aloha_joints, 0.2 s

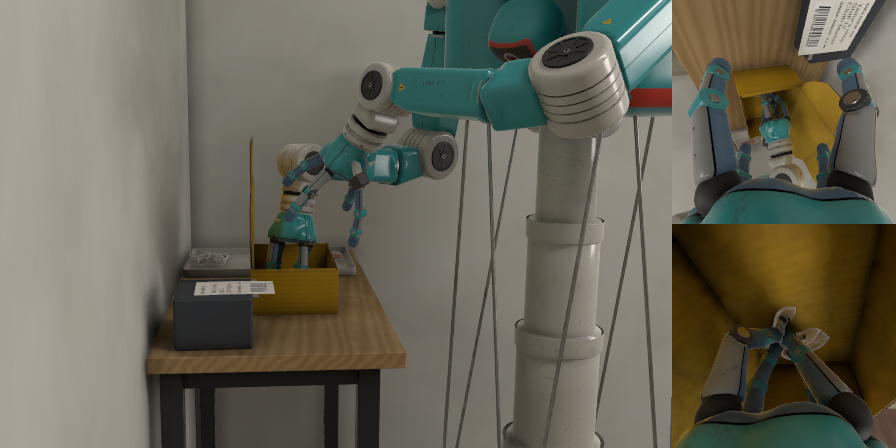R joints 4 4 -6 92 9 -83 -88, 399 -246 27, 20 10 -98, -11 99 8, 13, tips 0 -13 121, 5 0 127, 0 13 119, -10 0 124. L joints 52 15 -69 91 43 -60 -72, 417 -86 183, 25 -48 -84, 90 44 1, 126, tips 0 73 123, 73 0 123, 0 -73 123, -73 0 123. Torso joints 592. Base. Camera 976 972 368, -48 -86 -17, -88 48 1
[0.908, 0.260, -1.197, 1.589, 0.742, -1.054, -1.256, 1.00, 0.000, 0.073, 0.123, 0.073, 0.000, 0.123, 0.000, -0.073, 0.123, -0.073, 0.000, 0.123, 0.063, 0.077, -0.112, 1.605, 0.155, -1.445, -1.541, 0.11, 0.000, -0.013, 0.121, 0.005, 0.000, 0.127, 0.000, 0.013, 0.119, -0.010, 0.000, 0.124, 0.592, 0.000, 0.000, 0.000]

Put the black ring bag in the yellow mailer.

[0.908, 0.259, -1.197, 1.589, 0.742, -1.055, -1.256, 1.00, 0.000, 0.070, 0.123, 0.070, 0.000, 0.123, 0.000, -0.070, 0.123, -0.070, 0.000, 0.123, 0.060, 0.078, -0.112, 1.603, 0.155, -1.441, -1.542, 0.00, 0.000, 0.000, 0.112, -0.032, 0.000, 0.100, 0.000, -0.004, 0.109, 0.020, 0.000, 0.101, 0.592, 0.000, 0.000, 0.000]
